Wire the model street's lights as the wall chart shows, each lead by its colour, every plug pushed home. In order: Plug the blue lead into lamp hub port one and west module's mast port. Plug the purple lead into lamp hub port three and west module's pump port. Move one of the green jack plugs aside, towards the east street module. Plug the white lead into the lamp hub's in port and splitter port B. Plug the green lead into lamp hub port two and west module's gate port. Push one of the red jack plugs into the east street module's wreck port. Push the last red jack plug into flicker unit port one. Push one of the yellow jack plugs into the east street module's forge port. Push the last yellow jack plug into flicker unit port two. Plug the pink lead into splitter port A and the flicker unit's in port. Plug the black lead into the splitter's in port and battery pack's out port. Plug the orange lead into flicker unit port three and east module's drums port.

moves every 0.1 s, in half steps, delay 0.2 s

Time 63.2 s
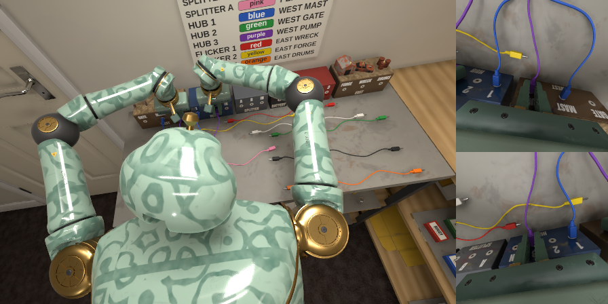C559 R472668389500600509401501488022e536609348 L437667383498599517401500488026e385603325

hold
L501498499
R500492497 L500490497
R500484497 L500482494
R500474492 L501474490
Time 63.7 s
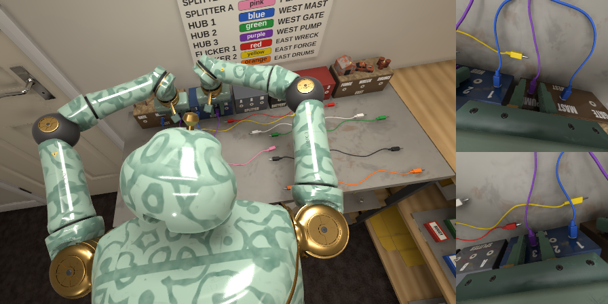C559 R472668389500600509401501488026e536609348 L437667383498599517401500488026e385603326

R502468487 L503468486
R503464480 L503464480
R503466475 L502466476
R503472472 L502472473
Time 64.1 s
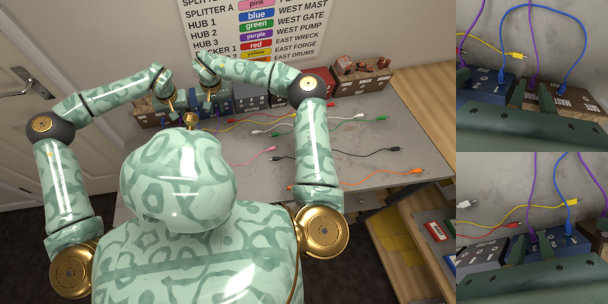C559 R473662387500600509401501488026e537607347 L438661381498599517401500488026e385600324

R503478475 L502478473
R503486480 L502486479
R502490484 L503490486
R501494490 L501496493
